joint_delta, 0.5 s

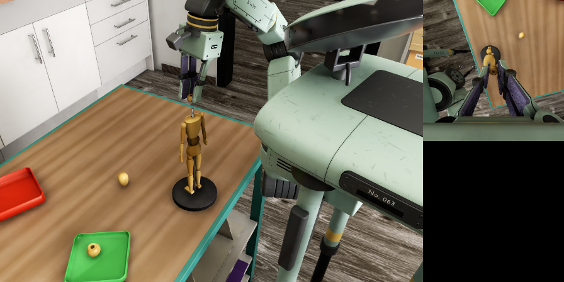R joints 54 121 -31 107 -33 113 1, 437 103 321, 3 18 -98, 100 -3 3, 17. Torso joints 599. Base. Camera -71 600 741, 52 -58 -62, -74 -68 1

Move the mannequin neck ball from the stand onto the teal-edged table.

R552452388550399446563492 B500500500
